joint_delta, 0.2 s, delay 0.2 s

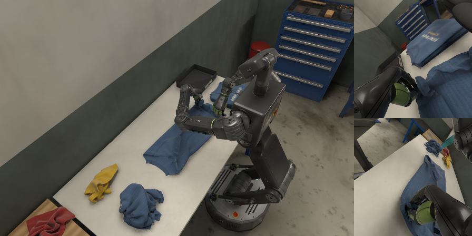R joints 36 56 -58 135 71 -68 -22, 275 -122 73, 0 -8 -100, 2 100 -8, 4, tips 16 41 122, 21 59 124, 4 60 125, -12 57 122, -28 58 109. L joints 66 5 -77 68 87 -55 -37, 481 -138 75, 0 -7 -100, -1 100 -7, 2, tips 16 -41 123, 21 -59 125, 4 -58 124, -12 -54 122, -28 -56 109. Torso joints 437. Base. Camera -245 962 1294, 45 -52 -73, -80 -60 -6

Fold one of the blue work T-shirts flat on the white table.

R565418493517490408596496t500504499i500496499m500498499r500499500l500500500 L509568531576521481504498t500494498i500504498m500502499r500500500l500499500 B500500500
